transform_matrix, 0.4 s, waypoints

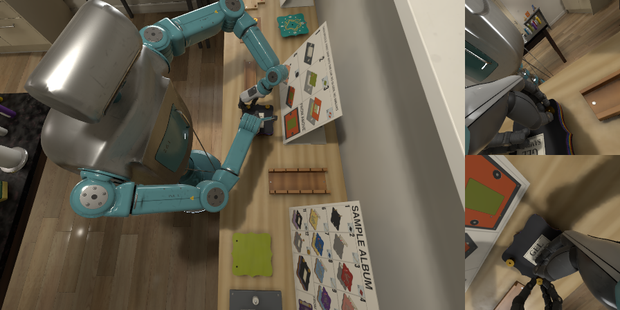R 398 240 881, -5 92 -39, 2 -39 -92, 4, tips 15 37 125, 21 57 125, 4 57 125. L 353 289 868, 0 1 -100, 91 41 0, 13, tips 16 -33 124, 23 -62 125, 6 -60 124. Base. Camera 439 -229 1718, -12 30 -95, 98 20 -6
right matrix: 0.999 0.022 -0.046 0.398 0.051 -0.393 0.918 0.240 0.002 -0.919 -0.394 0.881; gripper: 0.004; thumb: 0.015 0.037 0.125; index: 0.021 0.057 0.125; middle: 0.004 0.057 0.125
left matrix: -0.410 0.912 0.001 0.353 0.912 0.410 0.008 0.289 0.007 0.004 -1.000 0.868; gripper: 0.013; thumb: 0.016 -0.033 0.124; index: 0.023 -0.062 0.125; middle: 0.006 -0.060 0.124
base: 0.000 0.000 0.000

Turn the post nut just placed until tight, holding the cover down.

right matrix: 0.999 0.020 -0.044 0.398 0.048 -0.373 0.927 0.238 0.002 -0.928 -0.373 0.868; gripper: 0.012; thumb: 0.015 0.036 0.125; middle: 0.003 0.072 0.128
left matrix: -0.331 0.944 0.000 0.354 0.944 0.331 0.005 0.290 0.005 0.002 -1.000 0.865; gripper: 0.019; thumb: 0.015 -0.032 0.124; index: 0.023 -0.063 0.126; middle: 0.006 -0.063 0.125
